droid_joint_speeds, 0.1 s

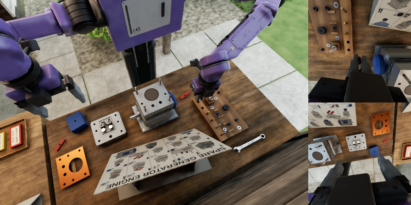R joints 143 82 65 114 -13 -146 93, 390 -380 1176, 0 0 -100, 0 -100 0, 94. L joints 101 32 73 106 -57 -91 89, 459 75 965, 0 0 -100, -18 -98 0, 11. Torso joints 791. Base. Camera 673 -217 1539, -43 16 -89, 43 90 -4

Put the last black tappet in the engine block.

[-0.02, 0.02, 0.00, 0.01, -0.03, 0.02, -0.02, 0.00, 0.35, -0.34, 0.14, -0.14, 0.52, -0.23, 0.25, 0.92, 0.007, 0.000, 0.000, 0.00]
